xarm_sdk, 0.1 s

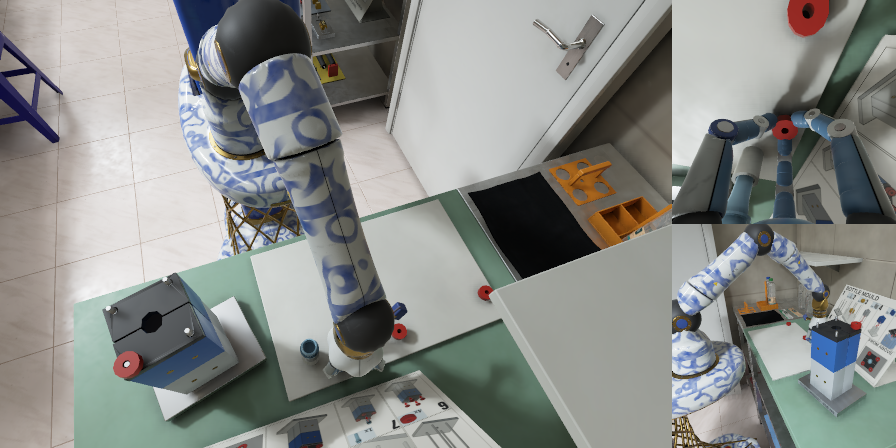R 580 67 845, 0 0 -100, 97 -23 0, 21, tips 0 -17 145, 17 8 146, -16 11 146. Base. Camera 671 -16 1535, -46 19 -87, 33 94 3
arm.set_servo_cartesian([579.6, 66.7, 845.3, 179.8, -0.1, 76.9])
arm.set_gripper_position(126)
arm.move_thumb(0.0, -17.4, 145.0)
arm.move_index(16.9, 8.2, 145.5)
arm.move_middle(-16.3, 10.7, 145.7)
base.move(0.0, 0.0, 0.0)

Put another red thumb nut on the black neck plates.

arm.set_servo_cartesian([579.8, 66.8, 852.1, 179.8, -0.1, 76.9])
arm.set_gripper_position(105)
arm.move_thumb(0.0, 9.9, 128.2)
arm.move_index(-18.4, -10.4, 117.7)
arm.move_middle(18.1, -11.0, 116.8)
base.move(0.0, 0.1, 0.0)
